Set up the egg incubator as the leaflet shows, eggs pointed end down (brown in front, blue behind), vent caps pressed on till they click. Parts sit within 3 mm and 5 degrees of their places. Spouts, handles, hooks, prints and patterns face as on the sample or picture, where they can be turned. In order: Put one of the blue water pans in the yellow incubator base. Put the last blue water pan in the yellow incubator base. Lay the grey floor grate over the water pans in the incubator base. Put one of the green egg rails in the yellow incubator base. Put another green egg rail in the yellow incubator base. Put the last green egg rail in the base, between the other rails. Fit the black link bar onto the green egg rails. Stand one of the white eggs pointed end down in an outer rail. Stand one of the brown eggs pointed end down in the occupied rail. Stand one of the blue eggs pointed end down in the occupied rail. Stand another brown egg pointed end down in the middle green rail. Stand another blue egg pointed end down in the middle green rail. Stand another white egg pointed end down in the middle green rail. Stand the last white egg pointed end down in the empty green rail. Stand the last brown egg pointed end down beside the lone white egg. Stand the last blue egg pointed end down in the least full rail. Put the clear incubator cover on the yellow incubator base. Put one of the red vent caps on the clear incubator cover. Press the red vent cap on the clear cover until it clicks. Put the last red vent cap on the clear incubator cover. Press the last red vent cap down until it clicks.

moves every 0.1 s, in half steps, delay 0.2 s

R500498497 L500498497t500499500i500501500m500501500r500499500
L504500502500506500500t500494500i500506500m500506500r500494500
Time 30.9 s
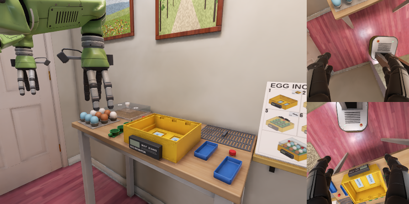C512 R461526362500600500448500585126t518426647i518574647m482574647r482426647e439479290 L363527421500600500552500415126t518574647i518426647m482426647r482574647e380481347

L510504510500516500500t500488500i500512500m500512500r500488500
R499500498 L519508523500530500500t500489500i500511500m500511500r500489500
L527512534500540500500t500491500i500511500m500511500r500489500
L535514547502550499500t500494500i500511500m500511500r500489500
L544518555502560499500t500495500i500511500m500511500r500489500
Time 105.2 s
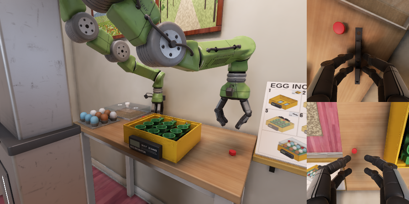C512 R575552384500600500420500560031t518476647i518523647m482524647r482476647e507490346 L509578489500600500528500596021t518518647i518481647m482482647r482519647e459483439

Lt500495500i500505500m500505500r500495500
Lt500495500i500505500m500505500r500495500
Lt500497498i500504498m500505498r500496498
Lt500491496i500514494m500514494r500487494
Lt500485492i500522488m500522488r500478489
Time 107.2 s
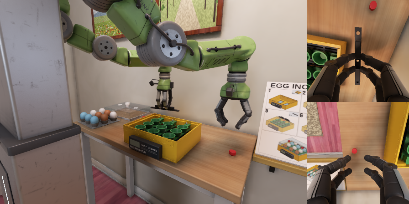C512 R575552384500600500420500560031t518476647i518523647m482524647r482476647e507490346 L518553452500600501547499588006t518511646i518489646m482489646r482511646e450483416

L524496401500516500500
L517512424498512501500
R498498501 L510524451498508499500
L503520476498504499500
hold
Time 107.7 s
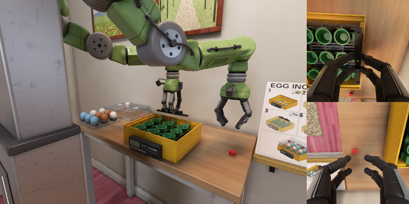C512 R575552384500600500420500560031t518476647i518523647m482524647r482476647e507490346 L525552427500600501559499580006t518511646i518489646m482489646r482511646e450482408

hold
hold
L496500501500502500500
L496504501
L498510501500502500500
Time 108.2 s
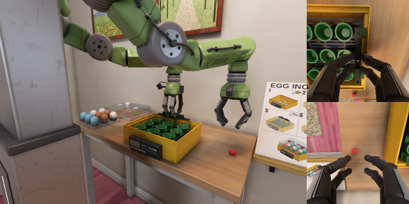C512 R575552384500600500420500560031t518476647i518523647m482524647r482476647e507490346 L525555424500600500561500579006t518511646i518489646m482489646r482511646e450483407

L498516501
L498518501
L496518501
L496516499
L498512499
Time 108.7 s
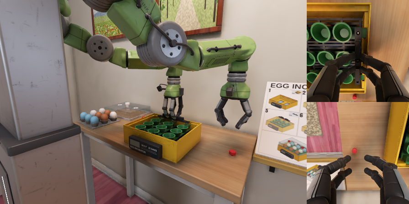C512 R575552384500600500420500560031t518476647i518523647m482524647r482476647e507490346 L525558424500600500562500578006t518511646i518489646m482489646r482511646e451484408

L499506498
L498502499
hold
hold
Lt500492497i500512495m500512495r500488495
Lt500501500i500501500m500501500r500499500
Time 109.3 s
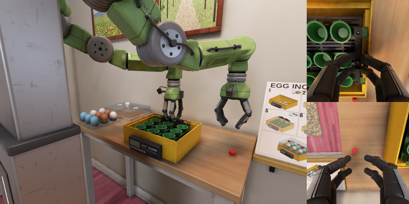C512 R575552384500600500420500560031t518476647i518523647m482524647r482476647e507490346 L525560424500600500562500578008t518512646i518488646m482488646r482512646e451485408

Li500499500m500499500r500501500
Lt500501500i500499500m500499500r500501500
Lt500501500i500498500m500498500r500501500
Lt500502500i500498500m500498500r500502500
Lt500504500i500497500m500497500r500503500
Lt500504500r500504500
Lt500504500i500499500r500504500
Lt500504500r500504500
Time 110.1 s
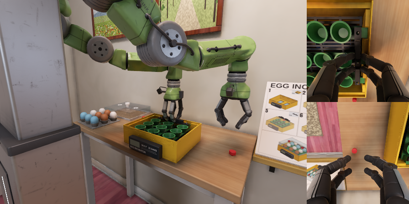C512 R575552384500600500420500560031t518476647i518523647m482524647r482476647e507490346 L525561424500600500562500578013t518513646i518485646m482485647r482514646e451485408

L499490502
L499472502t500503501r500504501
L490454507t500507501i500494500m500493500r500509501
L475442520500498500500t500510501i500489500m500489500r500510501
L454450541500496500500
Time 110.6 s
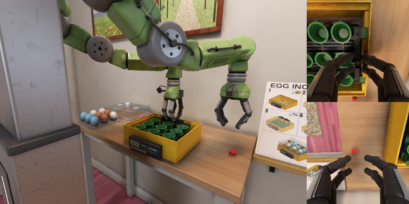C512 R575552384500600500420500560031t518476647i518523647m482524647r482476647e507490346 L525558424500600500562500578018t518518646i518484647m482484647r482518646e451485408

L435470560500494500500t500504500r500504500
L425492569500492500500
L425504571501492502500e457496505
L435506562501494502500
L449506547501496502500
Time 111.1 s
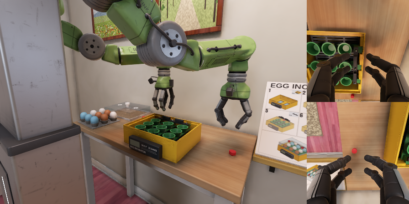C512 R575551384500600500420500560031t518476647i518523647m482524647r482476647e507490346 L513549436501600500559499581038t518527647i518473647m482473647r482527647e441483409

L467504529
hold
L494500502
L498500501500498500500
hold
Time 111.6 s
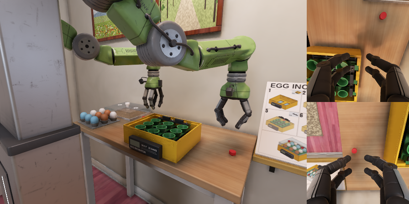C512 R575551384500600500420500560031t518476647i518523647m482524647r482476647e507490346 L502550446500600500556500583039t518527647i518473647m482473647r482527647e435482409

L499498498
B496499498
B485496494
B470492487
B456488482
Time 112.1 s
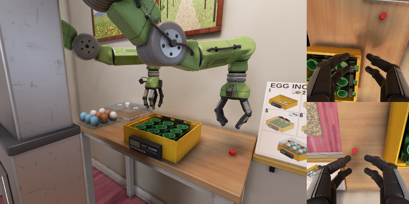C512 R575552384500600500420500560031t518476647i518523647m482524647r482476647e507490346 L502550446500600500556500583039t518527647i518473647m482473647r482527647e435482409

B447485478
B444484476
B447486477
B455488481
L503506514 B469492487
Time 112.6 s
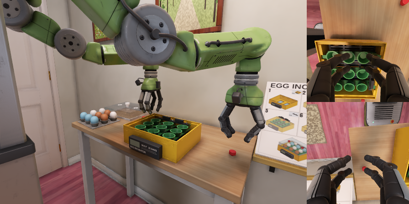C512 R567551353500600500424500565031t518476647i518523647m482524647r482476647e497490320 L499550420500600500561500579039t518527647i518473647m482473647r482527647e429482388

B486496494
hold
hold
hold
hold
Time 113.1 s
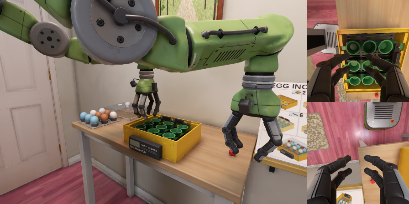C512 R561551335501600500427500568031t518476647i518523647m482524647r482476647e491490305 L496550405500600500564500577039t518527647i518473647m482473647r482527647e426482376

hold
hold
hold
hold
hold
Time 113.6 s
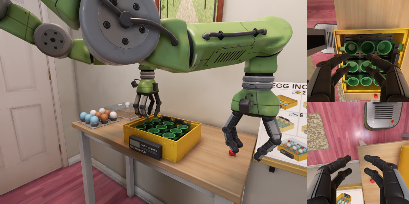C512 R562551336500600500427500568031t518476647i518523647m482524647r482476647e491490306 L496550405500600500564500577039t518527647i518473647m482473647r482527647e425482376

hold
L485496515
L468496531
L451500553
L439506572
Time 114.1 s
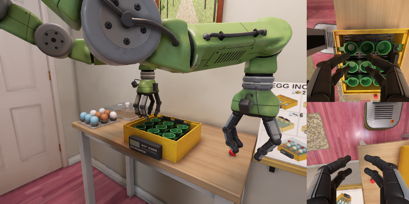C512 R562552336500600500427500568031t518476647i518523647m482524647r482476647e491490306 L496550407500600500564500577039t518527647i518473647m482473647r482527647e425482376

L431508584
L428510587
L427508590
L427508590
L426508588
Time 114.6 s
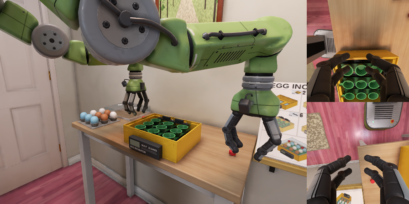C512 R562551336500600500427500568031t518476647i518523647m482524647r482476647e491490306 L481552425501600499564500577039t518527647i518473647m482473647r482527647e421483378

L426508588
L426506588e503492538
L427506590e504490544
L427508590e501490549
L427508590e501494554
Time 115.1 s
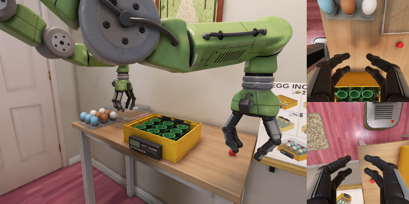C512 R562551336500600500427500568031t518476647i518523647m482524647r482476647e491490306 L462554449501600499564500577039t518527647i518473647m482473647r482527647e420482385

L430510586
L435514578
L451524558
L470532537
L487522514
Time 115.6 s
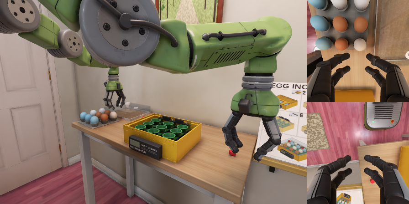C512 R562551336500600500427500568031t518476647i518523647m482524647r482476647e491490306 L444557471501600499564500577039t518527647i518473647m482473647r482527647e420481399

hold
L499498498
hold
L499502498
L501516497503502501500
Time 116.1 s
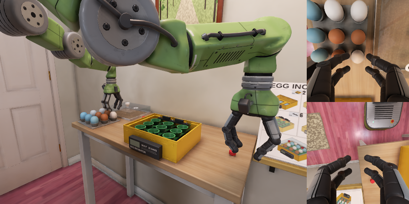C512 R562551336500600500427500568031t518476647i518523647m482524647r482476647e491490306 L440562476500600500564500577039t518527647i518473647m482473647r482527647e420481404

L500530496
L500538496
L498538496
L498532496
L499522498t500497500i500503500m500503500r500497500
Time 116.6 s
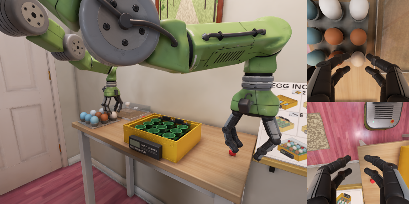C512 R562551336500600500427500568031t518476647i518523647m482524647r482476647e491490306 L440567476500600501565500576039t518527647i518473647m482473647r482527647e420483404

Lt500495500i500505500m500505500r500495500
L499502498t500495500i500505500m500505500r500495500
Lt500495500i500505500m500505500r500495500
Lt500495500i500505500m500505500r500495500
Lt500499500i500501500m500502500r500499500
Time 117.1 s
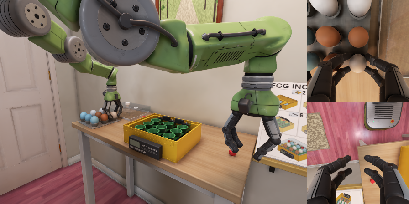C512 R562551336500600500427500568031t518476647i518523647m482524647r482476647e491490306 L440572476500600501565500576030t518523647i518477647m482477647r482523647e420485405

Lt500496498i500506498m500507498r500494498
L499500498t500492497i500512496m500512496r500489496
L499496498t500491497i500512496m500513495r500489496
L499478498t500494498i500508497m500509497r500492498
L501456497m500508497
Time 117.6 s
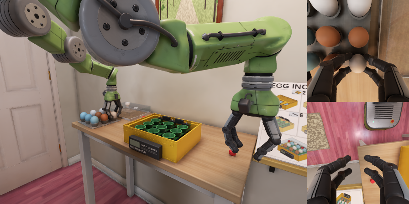C512 R562551336500600500427500568031t518476647i518523647m482524647r482476647e491490306 L440573476500600501565500576024t518520646i518480646m482480646r482519646e420485405

L506430493500504500500
L514416483500508500500r500492497
L537424460500520500500t500493498i500509497m500509497r500491497
L561444439498532501500t500492497i500511496m500511496r500489496
L575464427498538501500t500491497i500512496m500512496r500488496e512484456
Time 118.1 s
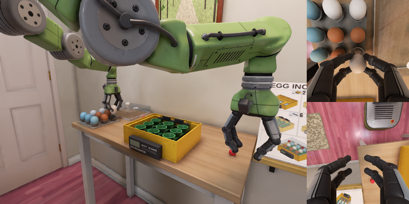C512 R562551336500600500427500568031t518476647i518523647m482524647r482476647e491490306 L442560475500600501567499575023t518520646i518481646m482481646r482519646e420482401

L582476422498540501500
L580486418498542501500m500512496
L581488420499542498500
L581488420499542498500
L581486420499542498500
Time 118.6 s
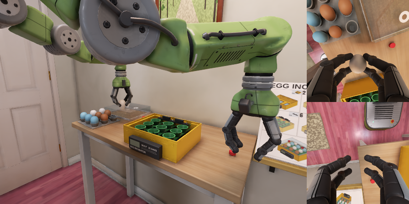C512 R562552336500600500427500568031t518476647i518523647m482524647r482476647e491490306 L460550457499600501587500549022t519519646i518481646m482481646r482519646e422479390

L579486421497542499500
L579486421497542499500
L582486422499542498500
L582486422499542498500e527488491
L580486422499542498500
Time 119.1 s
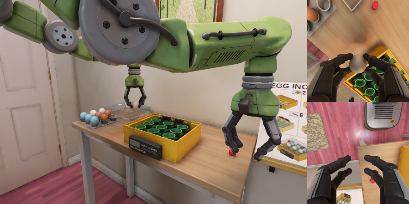C512 R562551336500600500427500568031t518476647i518523647m482524647r482476647e491490306 L481547436500600501599500514022t519519646i518481646m482481646r482519646e425478383

L579486421497542499500
L579488421497542499500
L582490422499542498500
L580496422499540498500
L579502421499540498500
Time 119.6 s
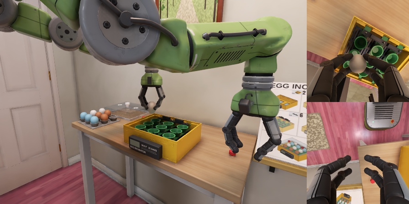C512 R562551336500600500427500568031t518476647i518523647m482524647r482476647e491490306 L503544416500600501597500476022t519519646i518481646m482481646r482519646e434476381

L572520428499538498500
L564536436499534498500
L541546459499522498500
L520546481499512498500
L504532494
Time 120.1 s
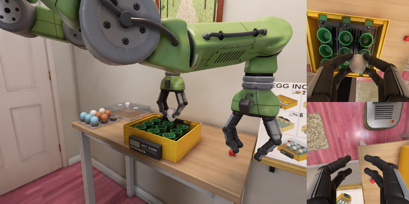C512 R562552336500600500427500568031t518476647i518523647m482524647r482476647e491490306 L523548397500600501583501444022t519519646i518481646m482481646r482519646e448475378

hold
Lt499493498i501509498m501510497r501490497
L496498502t499495498i501507498m501508497r501493497
Li501507498m501508497r501493497
Li501508497m501508497r501493497
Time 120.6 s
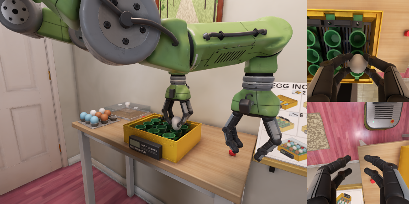C512 R562551336500600500427500568031t518476647i518523647m482524647r482476647e491490306 L526554394500600501580500440022t519519646i518481646m482481646r482519646e451477378

L498500501i501507498m501508498r501493498
L496502502
L496502502
hold
hold
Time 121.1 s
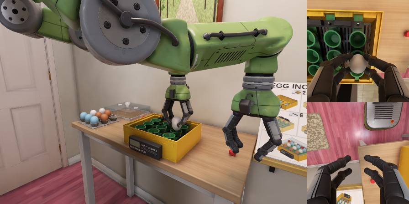C512 R562552336500600500427500568031t518476647i518523647m482524647r482476647e491490306 L526555394501600501580500440023t518520646i518481646m482481646r482519645e451477378

L497514499
L495528498
L495530498
L498520501
hold
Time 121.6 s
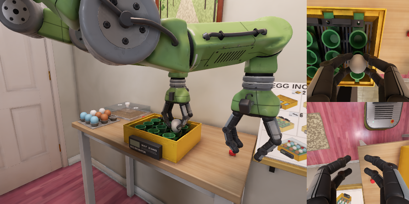C512 R562552336500600500427500568031t518476647i518523647m482524647r482476647e491490306 L525558394500600500580500440023t518520646i518481646m482481646r482519646e451478378

hold
Lt500494498i501509497m501510496r501491497
Lt500492498i501511497m501512496r501490497
L496502500t500494498i501509497m501509497r501492497
Lt500498499i500503499m500503499r500497499
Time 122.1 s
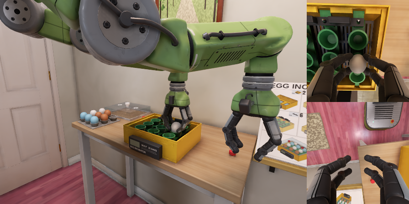C512 R562551336500600500427500568031t518476647i518523647m482524647r482476647e491490306 L526561394501600501580500440023t518519646i518481646m482481646r482519645e452479378

Lt500501500i500499500m500499500r500501500
Lt500501500i500498500m500498500r500501500
Lt500502500i500498500m500498500r500502500
Lt500503500i500497500m500497500r500502500
Lt500504500i500496500m500495500r500504500
Lm500495501
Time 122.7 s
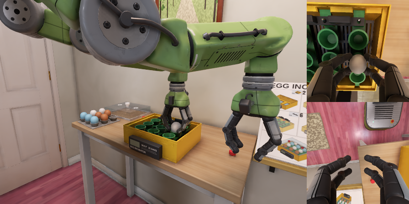C512 R562552336500600500427500568031t518476647i518523647m482524647r482476647e491490306 L525561394501600501580500440027t519522646i518479646m482479646r482521646e452479378

Li500497500r500503500
Lt500501501m500498501r500502501
L497494499t500502501i500498501m500498500r500503501
L497478499
L498456501e496480500
L493430505500498500500e489470500
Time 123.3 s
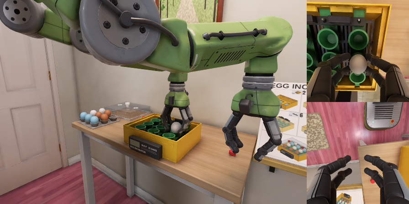C512 R562552336500600500427500568031t518476647i518523647m482524647r482476647e491490306 L525561394501600500580500440036t519526647i518474646m482474647r482526646e451479378

L483416512500494500500
L458434533500480500500
L431462558500466500500
L415486571500458500500
L409496573501456502500
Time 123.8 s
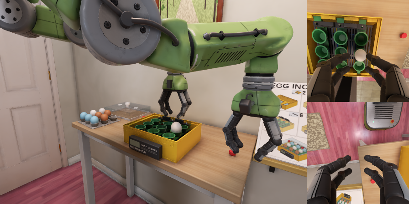C512 R562552336500600500427500568031t518476647i518523647m482524647r482476647e491490306 L522545397501600501583499445038t519527647i518473647m482473646r482527647e446474378

L408500574499456503500
L410500575499458503500e450514506
L410500575501456502500
L409500578501456502500
L407500579501456502500
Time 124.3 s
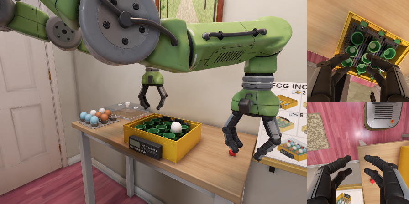C512 R562551336500600500427500568031t518476647i518523647m482524647r482476647e491490306 L500543416501600500598499480038t519527647i518473647m482473646r482527647e431477380

L406500579501456502500
L404500576501458502500
L401500575501458502500
L399502574501456502500
L398504572501456502500
